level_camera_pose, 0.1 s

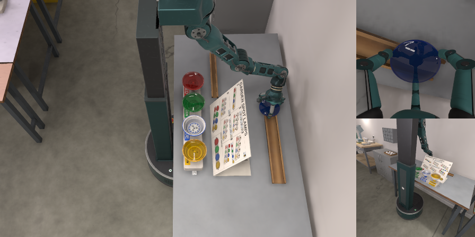R 469 1715 985, 0 100 0, 18 0 98, 106, tips 0 -63 153, 53 31 152, -52 30 152. Base. Camera 1741, -2 88 47, 100 3 0
R617929496500600500518500598106t500500500i500500500m500500500 B500500500

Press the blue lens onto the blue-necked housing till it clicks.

R617926496500600500518500598091t500509500i487493500m512493500
